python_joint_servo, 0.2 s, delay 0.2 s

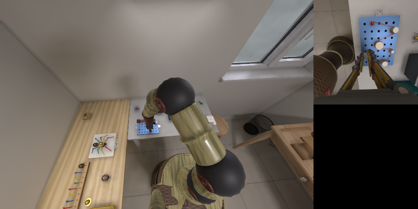R joints -36 12 42 104 0 22 119, 394 263 73, 0 0 -100, 99 12 0, 13. Torso joints 251. Base. Camera 47 198 952, 57 2 -82, 3 -100 0
arm.servo_j([-0.624, 0.210, 0.729, 1.818, 0.000, 0.384, 2.079])
arm.gripper.move(0.013)
torso.move(0.251)
base.move(0.000, 0.000, 0.000)

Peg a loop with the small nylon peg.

arm.servo_j([-0.623, 0.230, 0.742, 1.809, 0.014, 0.360, 2.064])
arm.gripper.move(0.008)
